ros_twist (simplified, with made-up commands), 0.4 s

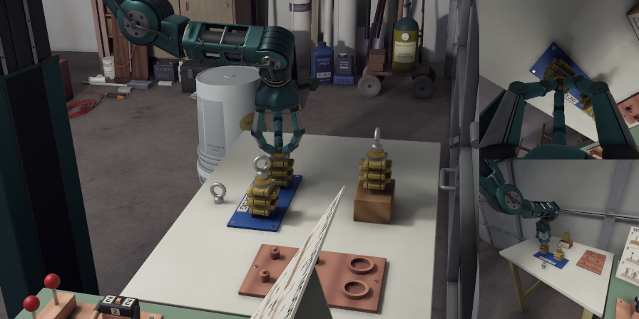R 495 145 96, 0 0 -100, 45 -89 0, 15, tips 0 -13 149, 15 9 151, -14 8 150. Base. Camera 1071 -977 647, -47 78 -42, 87 49 -5

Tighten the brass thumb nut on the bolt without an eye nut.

twist: {linear: {x: 0.000, y: -0.001, z: 0.003}, angular: {x: 0.00, y: 0.00, z: 0.00}}
gripper: {position: 0.063}
thumb: {thumb_x: 0.000, thumb_y: -0.128, thumb_z: 0.045}
index: {index_x: 0.145, index_y: 0.082, index_z: 0.075}
middle: {middle_x: -0.138, middle_y: 0.079, middle_z: 0.071}
cmd_vel: {linear: {x: 0.000, y: 0.000}, angular: {z: 0.000}}
